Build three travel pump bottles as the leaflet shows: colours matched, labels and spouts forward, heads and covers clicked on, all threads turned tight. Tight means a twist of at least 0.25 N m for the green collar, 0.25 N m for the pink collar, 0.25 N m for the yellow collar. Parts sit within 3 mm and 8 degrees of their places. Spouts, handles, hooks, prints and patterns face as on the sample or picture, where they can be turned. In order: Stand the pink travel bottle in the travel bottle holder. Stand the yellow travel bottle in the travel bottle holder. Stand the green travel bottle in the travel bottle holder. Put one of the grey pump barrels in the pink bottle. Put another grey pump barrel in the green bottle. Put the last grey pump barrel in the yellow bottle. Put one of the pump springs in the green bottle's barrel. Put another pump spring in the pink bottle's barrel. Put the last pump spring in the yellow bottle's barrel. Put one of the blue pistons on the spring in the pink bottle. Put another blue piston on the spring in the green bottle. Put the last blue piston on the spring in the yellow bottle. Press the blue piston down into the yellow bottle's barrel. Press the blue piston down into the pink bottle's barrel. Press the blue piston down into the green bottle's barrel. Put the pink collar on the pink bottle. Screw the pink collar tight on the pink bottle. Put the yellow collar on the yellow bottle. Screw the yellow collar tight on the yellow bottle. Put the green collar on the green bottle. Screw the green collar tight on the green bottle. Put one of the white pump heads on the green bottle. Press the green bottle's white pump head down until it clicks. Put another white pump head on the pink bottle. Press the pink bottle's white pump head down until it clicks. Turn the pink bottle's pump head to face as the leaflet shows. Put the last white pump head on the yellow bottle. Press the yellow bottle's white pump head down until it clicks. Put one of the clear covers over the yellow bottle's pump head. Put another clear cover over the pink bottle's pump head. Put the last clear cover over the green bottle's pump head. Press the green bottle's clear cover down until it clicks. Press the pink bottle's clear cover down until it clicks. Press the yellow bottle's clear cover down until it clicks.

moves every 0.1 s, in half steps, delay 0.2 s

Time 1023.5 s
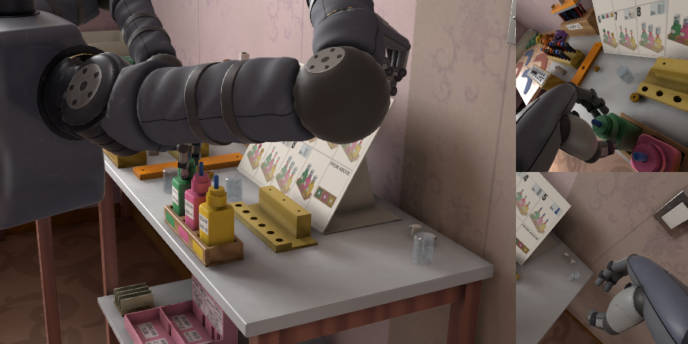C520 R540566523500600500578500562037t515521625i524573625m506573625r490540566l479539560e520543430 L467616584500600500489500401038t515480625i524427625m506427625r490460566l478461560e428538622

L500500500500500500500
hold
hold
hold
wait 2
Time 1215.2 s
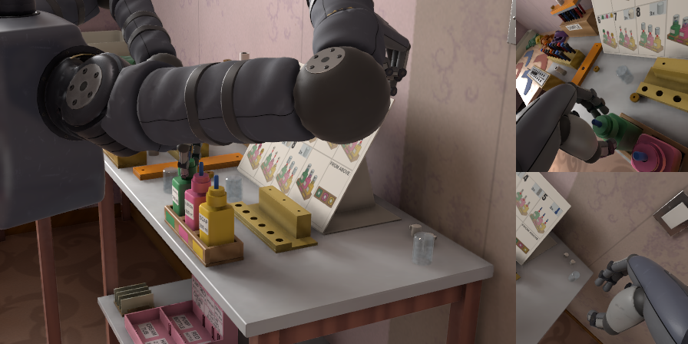C520 R540566523500600500578500562037t515521625i524573625m506573625r490540566l479539560e520543430 L467616584500600500488500401038t515480625i524427625m506427625r490460566l478461560e428538622

hold
hold
hold
L500498498500498500500
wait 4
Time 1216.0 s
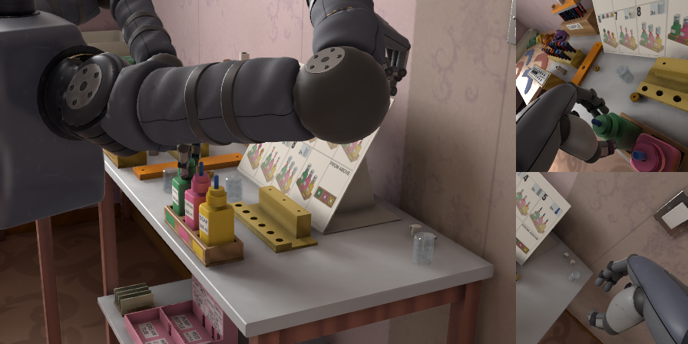C520 R540566523500600500578500562037t515521625i524573625m506573625r490540566l479539560e520543430 L467616584500600500489500401038t515480625i524427625m506427625r490460566l478461560e428538622

hold
L500500502498502500500
hold
hold
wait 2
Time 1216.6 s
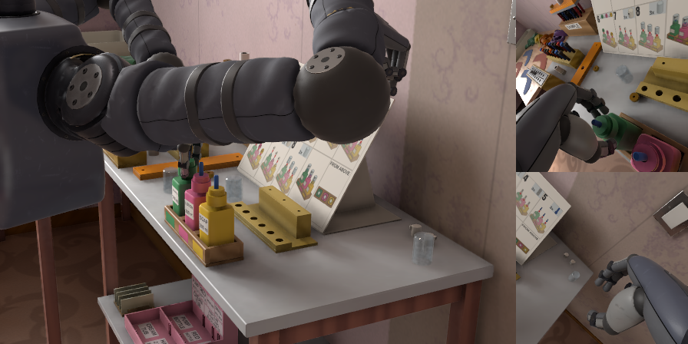C520 R540566523500600500578500562037t515521625i524573625m506573625r490540566l479539560e520543430 L467616584500600499488499401038t515480625i524427625m506427625r490460566l478461560e427538622

hold
L498500500502500500500
hold
L500500498
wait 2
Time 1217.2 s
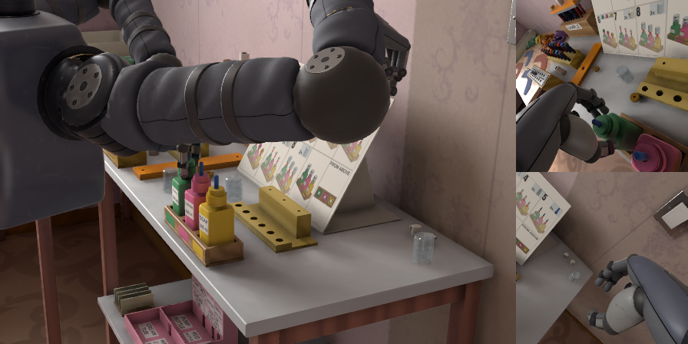C520 R540566523500600500578500562037t515521625i524573625m506573625r490540566l479539560e520543430 L467616584500600500488500401038t515480625i524427625m506427625r490460566l478461560e427538622

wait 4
L500500502
L500500502500500498500
hold
hold
hold
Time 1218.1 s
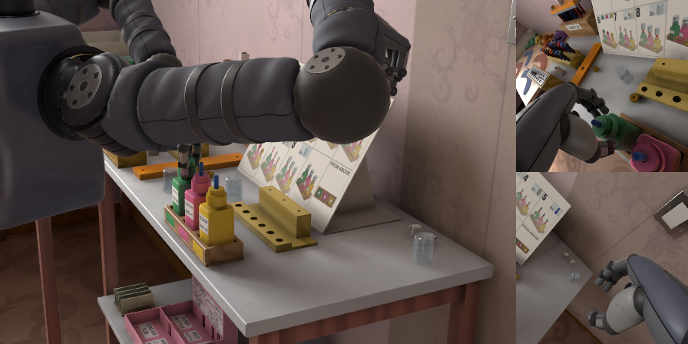C520 R540566523500600500578500562037t515521625i524573625m506573625r490540566l479539560e520543430 L467616584501600500488500401038t515480625i524427625m506427625r490460566l478461560e427538622

hold
L498500500
L498500499
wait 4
L500500500500500502500
hold
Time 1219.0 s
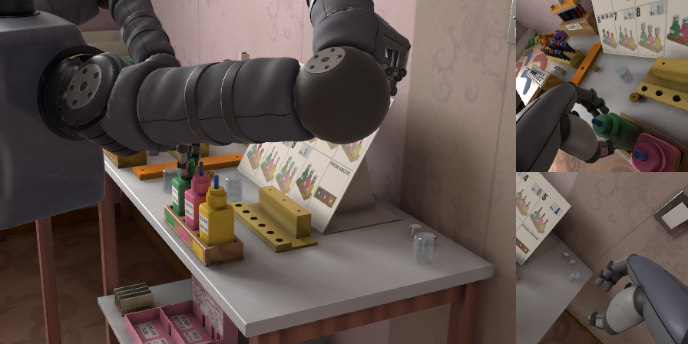C520 R540566523500600500578500562037t515521625i524573625m506573625r490540566l479539560e520543430 L467616584501600500488500401038t515480625i524427625m506427625r490460566l478461560e427538622

L502500501
hold
hold
hold
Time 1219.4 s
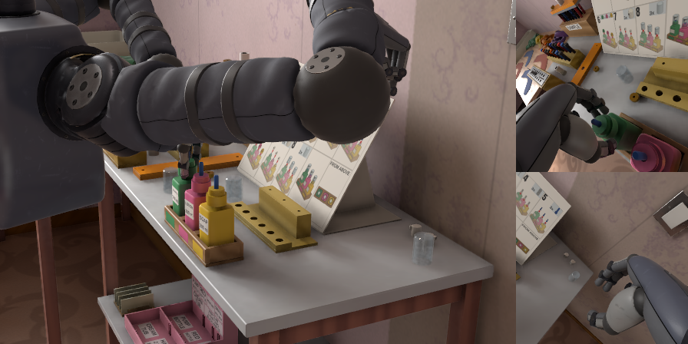C520 R540566523500600500578500562037t515521625i524573625m506573625r490540566l479539560e520543430 L467616584500600500488500401038t515480625i524427625m506427625r490460566l478461560e428538622

hold
L498500500500498500500
hold
L498498499
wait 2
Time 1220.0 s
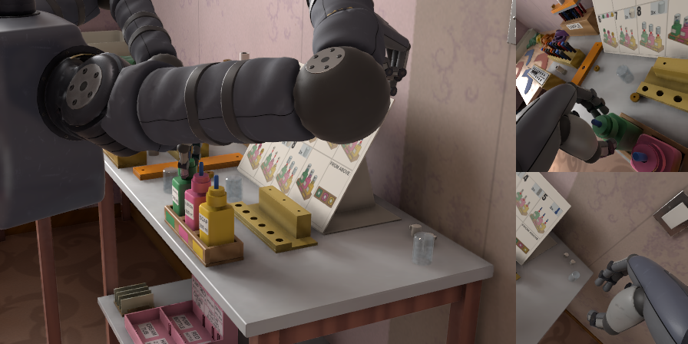C520 R540566523500600500578500562037t515521625i524573625m506573625r490540566l479539560e520543430 L467616584500600500489500401038t515480625i524427625m506427625r490460566l478461560e428538622

L500500500
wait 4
L500500500
L500502502498502500500
hold
L500500500
hold
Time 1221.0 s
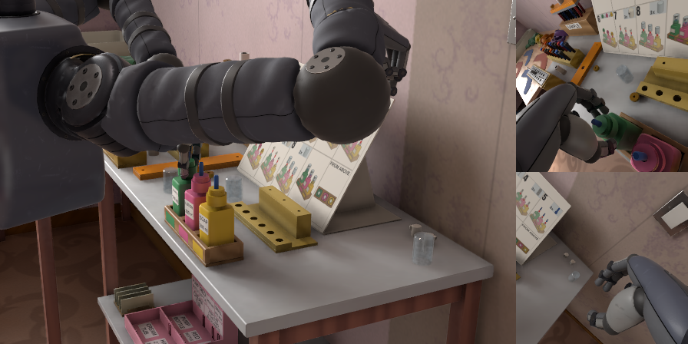C520 R540566523500600500578500562037t515521625i524573625m506573625r490540566l479539560e520543430 L467616584500600499489499401038t515480625i524427625m506427625r490460566l478461560e427538622

hold
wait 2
L500500500502500500500
L500498500
hold
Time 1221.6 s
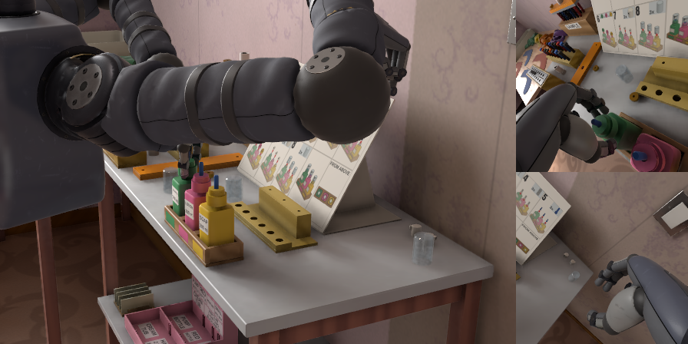C520 R540566523500600500578500562037t515521625i524573625m506573625r490540566l479539560e520543430 L467616584500600499488499401038t515480625i524427625m506427625r490460566l478461560e427538622

hold
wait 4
L498502500
L498502500500498498500
hold
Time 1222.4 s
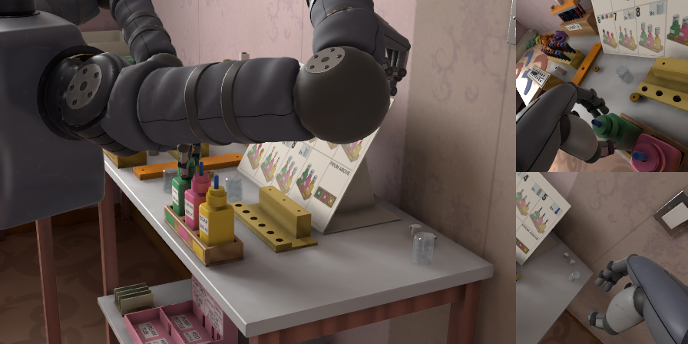C520 R540566523500600500578500562037t515521625i524573625m506573625r490540566l479539560e520543430 L467616584500600500488500401038t515480625i524427625m506427625r490460566l478461560e428538622

L500498500500500500500
hold
hold
hold
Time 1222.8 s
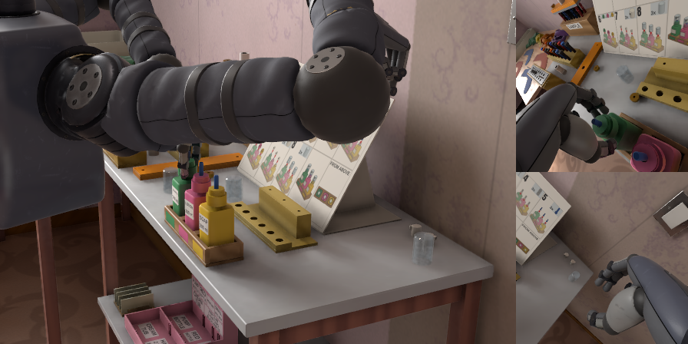C520 R540566523500600500578500562037t515521625i524573625m506573625r490540566l479539560e520543430 L467616584500600500489500401038t515480625i524427625m506427625r490460566l478461560e428538622

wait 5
L500502500
L500502498500502500500
hold
hold
hold
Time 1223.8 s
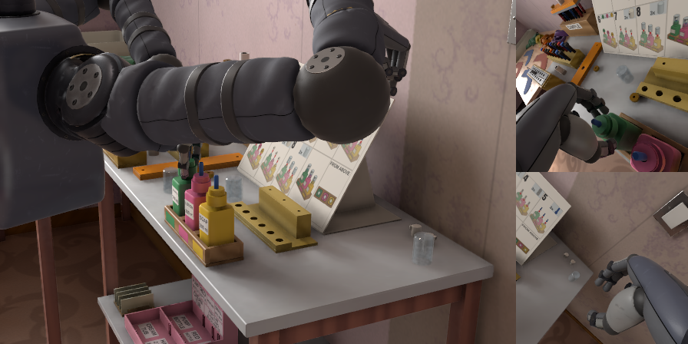C520 R540566523500600500578500562037t515521625i524573625m506573625r490540566l479539560e520543430 L467616584500600500488500401038t515480625i524427625m506427625r490460566l478461560e428538622

hold
hold
L500498502
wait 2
L500500500499498502500
hold
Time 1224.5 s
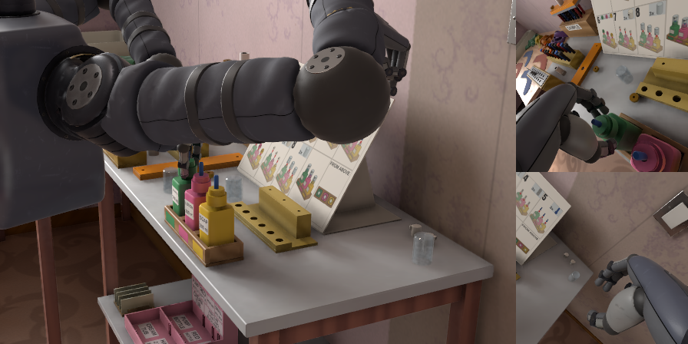C520 R540566523500600500578500562037t515521625i524573625m506573625r490540566l479539560e520543430 L467616584500600500488500401038t515480625i524427625m506427625r490460566l478461560e428538622

L500500500500500500500
hold
hold
hold
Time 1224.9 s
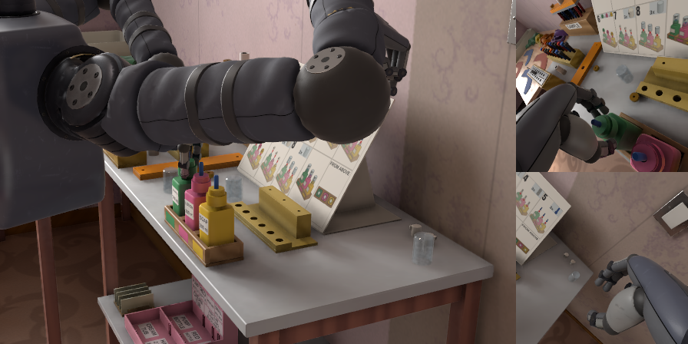C520 R540566523500600500578500562037t515521625i524573625m506573625r490540566l479539560e520543430 L467616584500600500489500401038t515480625i524427625m506427625r490460566l478461560e428538622

hold
hold
L500498500501502498500
hold
L498500500
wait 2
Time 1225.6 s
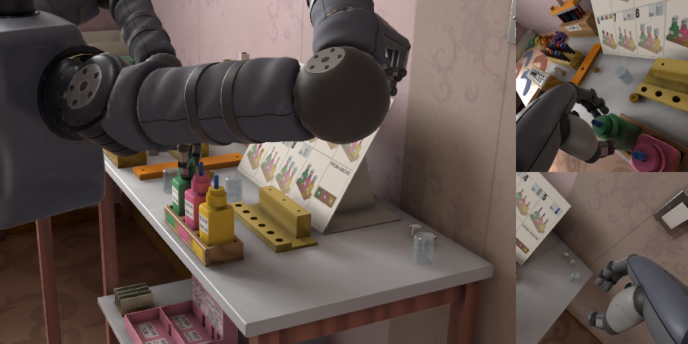C520 R540566523500600500578500562037t515521625i524573625m506573625r490540566l479539560e520543430 L467616584501600500488500401038t515480625i524427625m506427625r490460566l478461560e427538622

hold
hold
L500500498499498502500
hold
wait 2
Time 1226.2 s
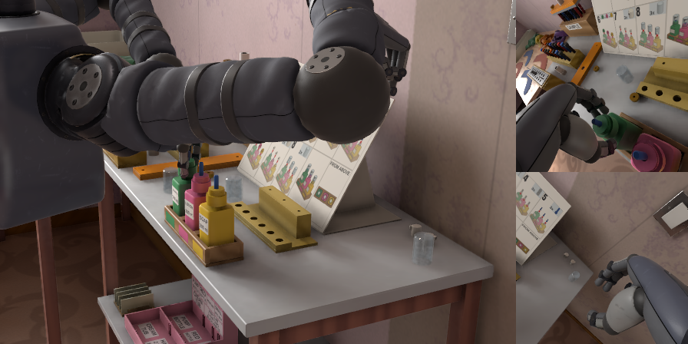C520 R540566523500600500578500562037t515521625i524573625m506573625r490540566l479539560e520543430 L467616584500600500489500401038t515480625i524427625m506427625r490460566l478461560e427538622

hold
hold
L500500502
L500502502
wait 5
L500498500501500498500
hold
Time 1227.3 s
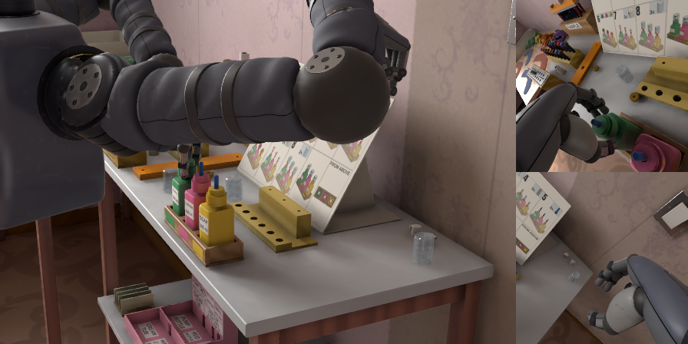C520 R540566523500600500578500562037t515521625i524573625m506573625r490540566l479539560e520543430 L467616584500600500489500401038t515480625i524427625m506427625r490460566l478461560e428538622

hold
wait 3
L498500499
hold
hold
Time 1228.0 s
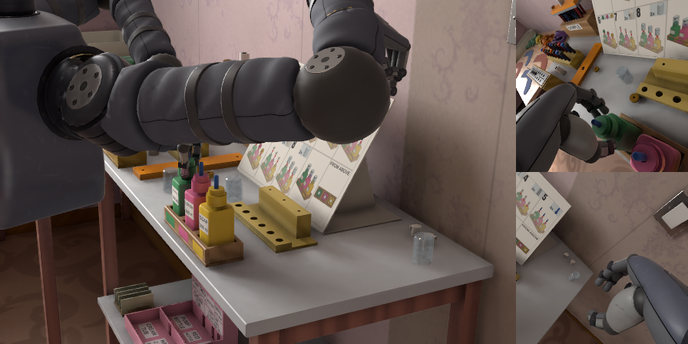C520 R540566523500600500578500562037t515521625i524573625m506573625r490540566l479539560e520543430 L467616584501600500489500401038t515480625i524427625m506427625r490460566l478461560e428538622

hold
hold
hold
L500500502499500502500
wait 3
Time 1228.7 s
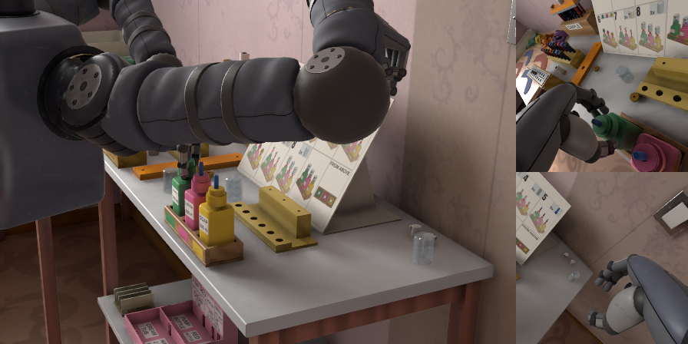C520 R540566523500600500578500562037t515521625i524573625m506573625r490540566l479539560e520543430 L467616584500600500489500401038t515480625i524427625m506427625r490460566l478461560e428538622

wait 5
L500498498
hold
L500500500501502498500
L500500500
hold
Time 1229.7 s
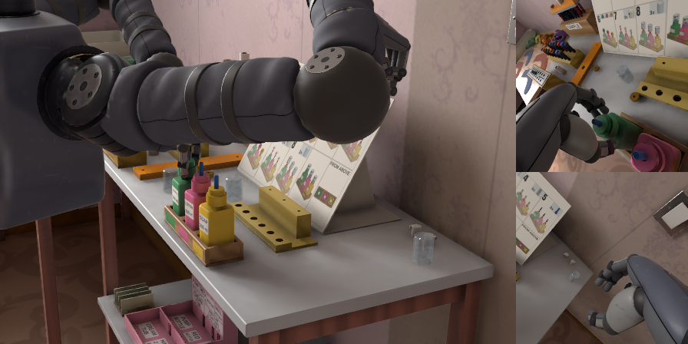C520 R540566523500600500578500562037t515521625i524573625m506573625r490540566l479539560e520543430 L467616584500600500489500401038t515480625i524427625m506427625r490460566l478461560e428538622

hold
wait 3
L500500500500498500500
L500500500500498502500
hold
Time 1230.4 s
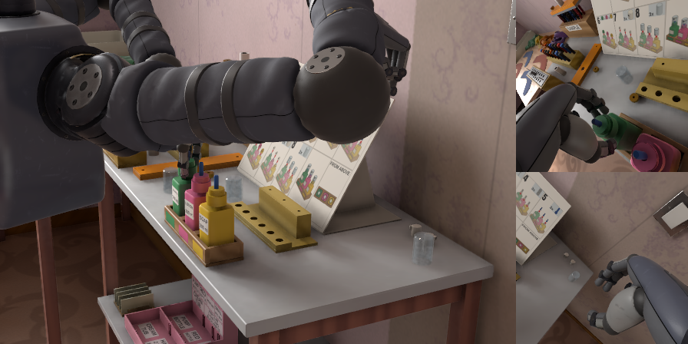C520 R540566523500600500578500562037t515521625i524573625m506573625r490540566l479539560e520543430 L467616584501600500488500401038t515480625i524427625m506427625r490460566l478461560e428538622

hold
hold
L498502500
L499502502498500500500
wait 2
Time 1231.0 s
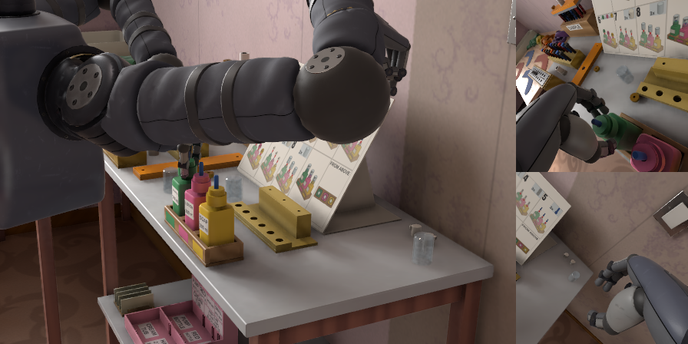C520 R540566523500600500578500562037t515521625i524573625m506573625r490540566l479539560e520543430 L467616584500600501489501401038t515480625i524427625m506427625r490460566l478461560e428538622

hold
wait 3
L500498498500500498500
hold
hold
